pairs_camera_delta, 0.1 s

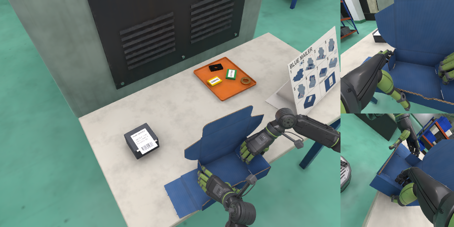R 351 190 1043, 2 65 76, -90 34 -27, 41, tips 15 21 124, 21 76 125, 4 77 125, -12 75 122, -28 75 109. L 200 264 977, 31 10 95, 84 45 -32, 96, tips 15 30 111, 26 -130 107, 4 -127 110, -12 -122 112, -28 -117 92. Base. Camera 989, -6 -63 -77

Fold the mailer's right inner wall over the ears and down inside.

R: position x=+2 y=+0 z=+2 rotation rx=+1.6 ry=+2.8 rz=-2.4 grip=-10 thumb thumb_x=+0 thumb_y=+7 thumb_z=-1 index index_x=+0 index_y=-6 index_z=+0 middle middle_x=+0 middle_y=-3 middle_z=-1 ring ring_x=+0 ring_y=-1 ring_z=+0 little little_x=+0 little_y=-2 little_z=+0 | L: position x=+1 y=+4 z=+5 rotation rx=-1.4 ry=+1.1 rz=-0.7 grip=-1 thumb thumb_x=+0 thumb_y=+0 thumb_z=+0 index index_x=-5 index_y=+8 index_z=+5 middle middle_x=+0 middle_y=+0 middle_z=+0 ring ring_x=+0 ring_y=+0 ring_z=+0 little little_x=-1 little_y=-1 little_z=-1 | base forward=+0 left=+0 turn_left=+0.0
